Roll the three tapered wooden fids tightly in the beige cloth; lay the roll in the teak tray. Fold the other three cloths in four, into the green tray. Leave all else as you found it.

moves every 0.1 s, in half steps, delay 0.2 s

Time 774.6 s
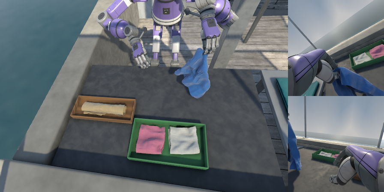C558 R487669412549578461487463408034t515522624i521571625m504572625r487572622e412652506 L557632392502596471486529595000t515456622i521442625m504442625r488446622e603640461

L463448517498514494500
L463448517498514494500
L463450517498514494500e477462486
L459448517498516494500e477460488
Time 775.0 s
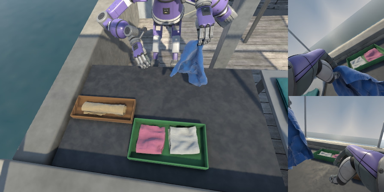C558 R487670412549578461487463408034t515522624i521571625m504572625r487572622e412652506 L550621396503595470496530595000t515456622i521442625m504442625r488446622e598634457

L459448515498516494500
L461454513498516494500
L469464510498512496500
L479476507500508498500e492474497
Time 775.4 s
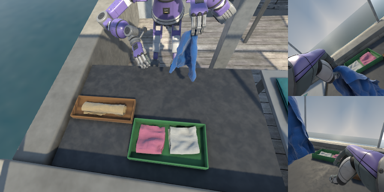C558 R487669412549578461487463408034t515522624i521571625m504572625r487572622e412652506 L541610399504595469509531595000t515456622i521442625m504442625r488446622e592625454

L490488503e500482500
L498494502498502500500e502492500
Le500500500
hold
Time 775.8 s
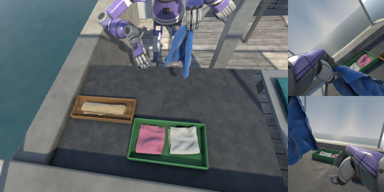C558 R487670412549578461487463408034t515522624i521571625m504572625r487572622e412652506 L537605400504595469514530594000t515456622i521442625m504442625r488446622e590620453

L500500500
hold
hold
hold
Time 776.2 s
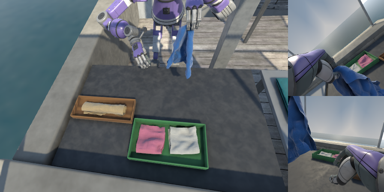C558 R487670412549578461487463408034t515522624i521571625m504572625r487572622e412652506 L537605400504595468514531594000t515456622i521442625m504442625r488446622e590620453

hold
hold
hold
hold
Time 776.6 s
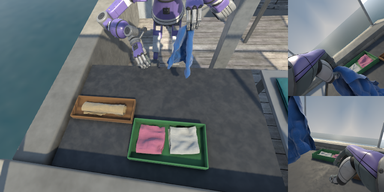C558 R487670412549578461487463408034t515522624i521571625m504572625r487572622e412652506 L537605400504595468514531594000t515456622i521442625m504442625r488446622e590620453

hold
hold
hold
hold
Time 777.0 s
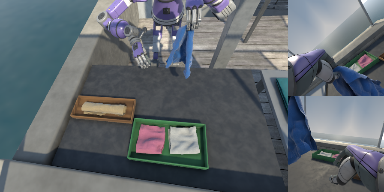C558 R487670412549578461487463408034t515522624i521571625m504572625r487572622e412652506 L537605400504595468514531594000t515456622i521442625m504442625r488446622e590620453

hold
hold
hold
hold
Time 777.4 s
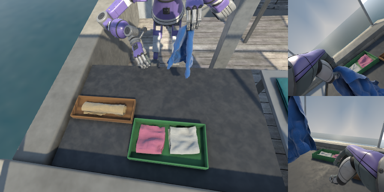C558 R487670412549578461487463408034t515522624i521571625m504572625r487572622e412652506 L537605400504595468514531594000t515456622i521442625m504442625r488446622e590620453

hold
hold
hold
hold
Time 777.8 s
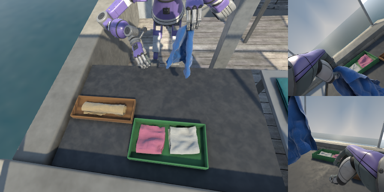C558 R487670412549578461487463408034t515522624i521571625m504572625r487572622e412652506 L537605400504595468514531594000t515456622i521442625m504442625r488446622e590620453

hold
hold
hold
hold
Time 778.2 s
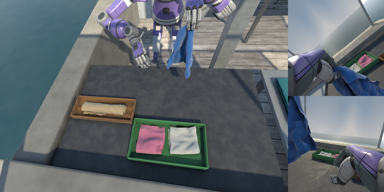C558 R487670412549578461487463408034t515522624i521571625m504572625r487572622e412652506 L537605400504595468514531594000t515456622i521442625m504442625r488446622e590620453

hold
hold
hold
hold
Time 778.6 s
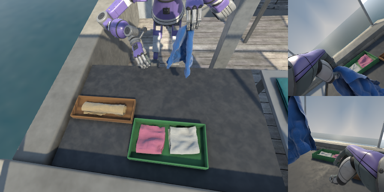C558 R487670412549578461487463408034t515522624i521571625m504572625r487572622e412652506 L537605400504595468514531594000t515456622i521442625m504442625r488446622e590620453

hold
hold
hold
hold
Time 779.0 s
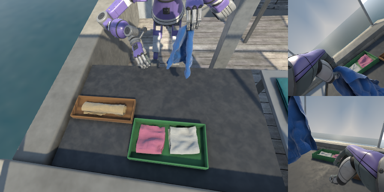C558 R487670412549578461487463408034t515522624i521571625m504572625r487572622e412652506 L537605400504595468514531594000t515456622i521442625m504442625r488446622e590620453

hold
hold
hold
hold
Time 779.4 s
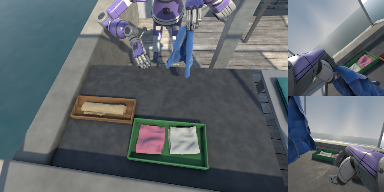C558 R487670412549578461487463408034t515522624i521571625m504572625r487572622e412652506 L537605400504595468514531594000t515456622i521442625m504442625r488446622e590620453

hold
hold
hold
hold
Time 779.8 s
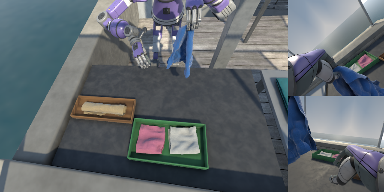C558 R487670412549578461487463408034t515522624i521571625m504572625r487572622e412652506 L537605400504595468514531594000t515456622i521442625m504442625r488446622e590620453

hold
hold
R498496494502496494500t500499500
R499490488503492486500t500498500i500501500m500501500r500501500
R497486482505488480500
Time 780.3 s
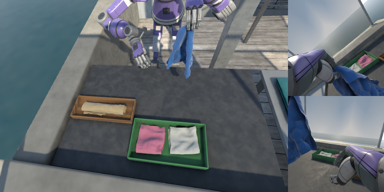C558 R487670412549578461487463408034t515522624i521571625m504572625r487572622e412652506 L537605400504595468514531594000t515456622i521442625m504442625r488446622e590620453

R498484478506486476500i500502500m500502500r500502500
R500482478506486474500t500499500
R502484478508486472500t500499500
R502484476508486472500
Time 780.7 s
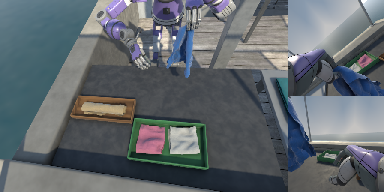C558 R487666408564570470490468406037t515521624i521573625m504573625r487574622e411649505 L537605400504595468514531594000t515456622i521442625m504442625r488446622e590620453

R502486476508486472500t500499500
R502488476508488472500
R504488474508488472500
R510488477508488472500
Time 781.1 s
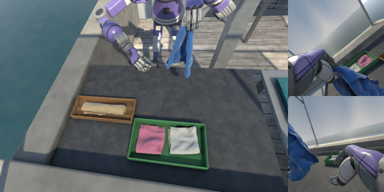C558 R488663404578559479494474404038t515520624i521574625m504574625r487574622e412643501 L537605400504595468514531594000t515456622i521442625m504442625r488446622e590620453

R514490477508486472500
R520490477508486472500i500501500
R526492476508488472500
R532492476510490473500
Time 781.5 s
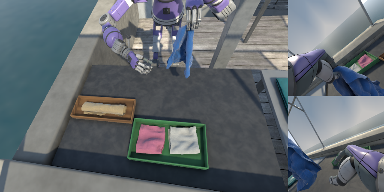C558 R490660399591541492499481402039t515520624i521574625m504574625r487574622e418650496 L537605400504595468514531594000t515456622i521442625m504442625r488446622e590620453

R536494478510490475500
R540494479510490475500
R537496481508492478500e546510471
R529498484507494484500
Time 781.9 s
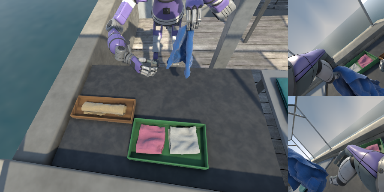C558 R498657394598522502505488401039t515520624i521574625m504574625r487574622e429657490 L537605400504595468514531594000t515456622i521442625m504442625r488446622e590620453

R519498489505496488500
hold
hold
R500500500
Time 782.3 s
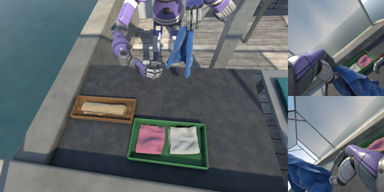C558 R503656391599510507508491401039t515520624i521575625m504574625r487574622e437659485 L537605400504595468514531594000t515456622i521442625m504442625r488446622e590620453

hold
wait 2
R508500501i500499500
R516502501t500501500i500498500m500499500r500499500
R524502504t500504500m500498500
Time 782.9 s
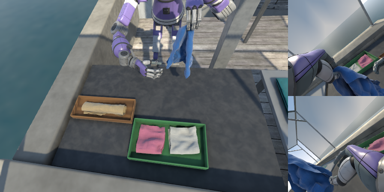C558 R503656391599510507507491401039t515520624i521575625m504574625r487574622e438659485 L537605400504595468514531594000t515456622i521442625m504442625r488446622e590620453

R530502504t500502500m500497500r500497500
R532502504t500505500i499497500
R532504504t501511498i499493499m500496499r500496500
R528504502t500503500i500496500m500497500
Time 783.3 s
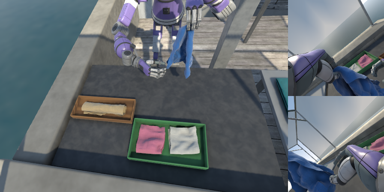C558 R509657392599510507508491401035t515522624i521573625m504572625r487572622e439660484 L537605400504595468514531594000t515456622i521442625m504442625r488446622e590620453

R522502502t500505499i500497499m500497499r500495500
R516500501t499497501i500500501m500499500r500497500
R512500501t500501500i500499500
Rt501510498i500494499m500497500
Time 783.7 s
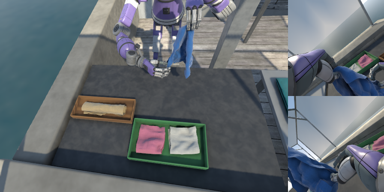C558 R514657392599510507508491401024t515529624i521567625m504568625r487568622e441661484 L537605400504595468514531594000t515456622i521442625m504442625r488446622e590620453

Rt500501500i500499500m501500500
R500500500t500507498i500496499m500498499r500497500
Rt499496502i500501501m500499501
Rt500500501m500499500
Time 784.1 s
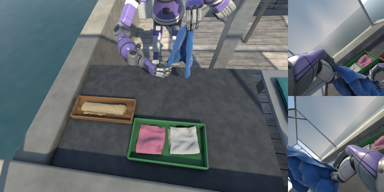C558 R515657392599510507508491401016t516534623i521564624m504566625r487567622e442661483 L537605400504595468514531594000t515456622i521442625m504442625r488446622e590620453

Rt501508498i500495499m500497500
Rt500502500i500497500m500496500r500497500
Ri500497500m500496500
Ri500501500m500501500
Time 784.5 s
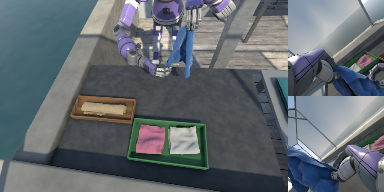C558 R516657393599510507508491401012t516536623i521562625m504565625r487564622e442661483 L537605400504595468514531594000t515456622i521442625m504442625r488446622e590620453

Rt501508498i500496499m500498499
Rt500501500i500497500m500496500r500497500
Rt500503499i500499500m500498500
Rt499497502i500501501m500500501
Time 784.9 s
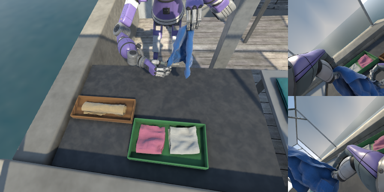C558 R516657393599510507508491401008t516538623i521560624m504562625r487561622e442661483 L537605400504595468514531594000t515456622i521442625m504442625r488446622e590620453

Rt500498500i500501500m500501500r500498500
Rt501508497i500495498m500497499r500497500
Rt500499500i500499500m500498500r501500500
Rt500503500i500499500m500499500r500501500
Rt501509497i500496499m500498499r500499500
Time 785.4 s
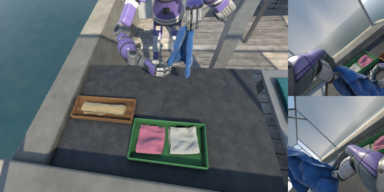C558 R515657393599510507508491401007t516538623i521559624m504560625r487557622e442661483 L537605400504595468514531594000t515456622i521442625m504442625r488446622e590620453

Rt502521492i499489496m500495498
Rt502520491i499489495m500494497r500497500
Rt499492502i500503501m500498501r500499500
Rt501501500i500497500m500500501r500498500
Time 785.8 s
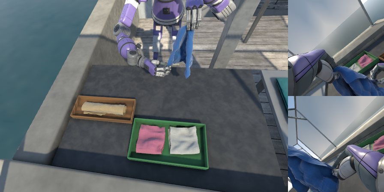C558 R515657393599510507508491401000t516543622i521557624m504557624r487557622e442661483 L537605400504595468514531594000t515456622i521442625m504442625r488446622e590620453

Rt502510496i500492497m501498499
Rt503520491i500487495m501496497
Rr500499500
Rm500495498
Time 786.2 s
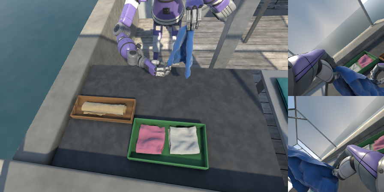C558 R516657393599510507508491401000t515542622i521556625m504556624r487554622e442661483 L537605400504595468514531594000t515456622i521442625m504442625r488446622e590620453

hold
hold
hold
hold
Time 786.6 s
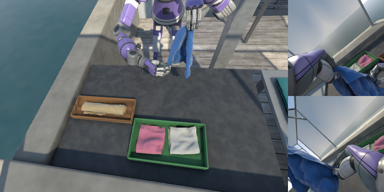C558 R516657393599510507508491401000t515545621i522556624m504556624r487554622e442661483 L537605400504595468514531594000t515456622i521442625m504442625r488446622e590620453

hold
hold
hold
hold
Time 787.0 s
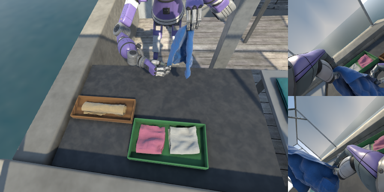C558 R516657393599510507508491401000t515545621i522556624m504556624r487553622e442661483 L537605400504595468514531594000t515456622i521442625m504442625r488446622e590620453

hold
R492494505498502506500 L504502502500500504500
R483488511493504512500 L506504502499502508500
R475482514491506517500 L508506505497504512500
R469476518490506521500e441460514 L510510505497506514500
R467472520488508523500e437450516 L510512505497506516500
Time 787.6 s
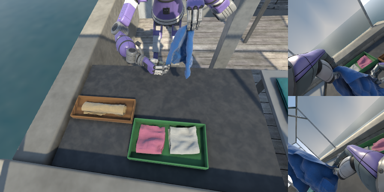C558 R514656393599515505506489401000t515545621i522556624m504556624r487553622e439660484 L538606401501595468514532594000t515456622i521442625m504442625r488446622e591622454

R469474520488508521500e443448518 L510510507497506514500
R469472520490508521500e447442518 L510510507497506514500
R468470522490510523500 L506512506497506514500
R468470524490510523500 L506512506497504516500
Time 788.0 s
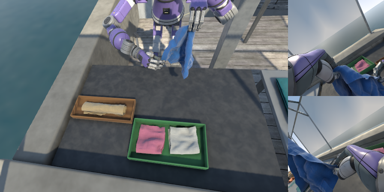C558 R506651398595532496503482402000t515545621i522556624m504556624r487553622e426650488 L539608402489593465515536592000t515456622i521442625m504442625r488446622e596627455

R468470524490510521500 L505512508497504514500
R470468522490510521500 L503514508497506514500
R470466524490510521500 L503514508497506514500
R472468526492510522500 L501516508499506514500
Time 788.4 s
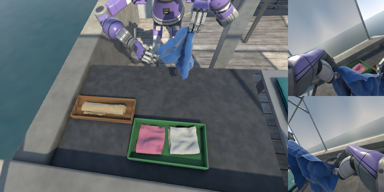C558 R499645402587547486498475403000t515545621i522556624m504556624r487553622e416635493 L540610403478590464514540591000t515456622i521442625m504441625r488446622e600634458

R472468526492510522500 L501516510499506512500
R472466526490512521500 L499516510499506512500e521524518
R472464526490514521500 L497516510497506514500
R472462526490514521500t503516493 L497516512497506514500
